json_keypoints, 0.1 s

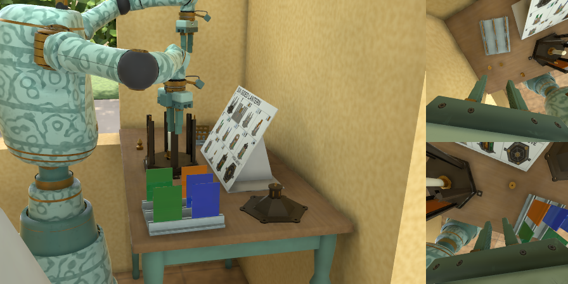R 389 -214 977, 0 1 -100, 54 -84 -1, 24. L 517 328 1161, 0 0 -100, -60 -80 1, 43. Base. Camera 206 -1505 1336, 22 93 -29, 97 -22 2
{"right": {"points": [389.6, -215.4, 1097.0, 377.4, -195.8, 977.2, 401.1, -232.9, 976.9]}, "left": {"points": [517.5, 328.2, 1281.4, 498.3, 302.6, 1161.6, 535.7, 352.8, 1161.2]}, "base": [0.0, 0.0, 0.000]}

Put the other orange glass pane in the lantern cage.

{"right": {"points": [403.2, -270.6, 1078.6, 396.5, -249.2, 958.7, 411.5, -290.6, 958.5]}, "left": {"points": [517.5, 328.2, 1281.3, 498.2, 302.6, 1161.5, 535.7, 352.8, 1161.1]}, "base": [0.0, 0.1, 0.000]}
